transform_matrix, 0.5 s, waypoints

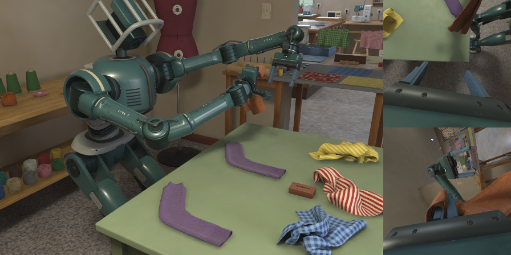R 496 237 1066, -5 98 20, -15 19 -97, 4. L 526 409 990, -8 -42 -91, -98 18 0, 88. Base. Camera 1035 -1054 1362, -51 78 -35, 84 54 -2
right matrix: 0.987 -0.149 -0.053 0.496 0.081 0.191 0.978 0.237 -0.136 -0.970 0.200 1.066; gripper: 0.004
left matrix: -0.162 -0.984 -0.079 0.526 -0.891 0.180 -0.417 0.409 0.424 0.003 -0.906 0.990; gripper: 0.088
base: 0.000 0.000 0.000

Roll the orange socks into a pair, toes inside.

right matrix: 0.880 -0.472 -0.052 0.497 0.169 0.208 0.963 0.238 -0.444 -0.856 0.263 1.063; gripper: 0.000
